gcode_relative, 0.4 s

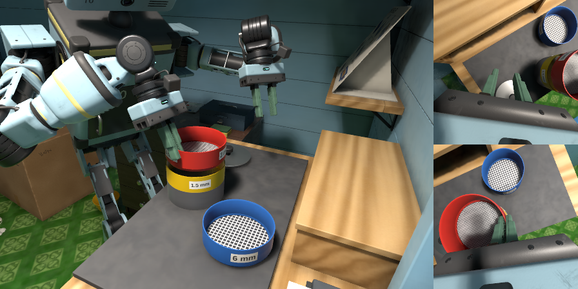R 582 -110 155, 44 12 -89, 27 -96 1, 4. L 588 167 187, 39 -14 -91, -33 -94 0, 32. Camera 1018 -389 437, -67 59 -45, 66 75 3

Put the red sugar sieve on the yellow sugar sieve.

T1 G91 G1 X-0.5 Y-0.3 Z-7.3 A0.0 B0.0 C0.0 S0.0
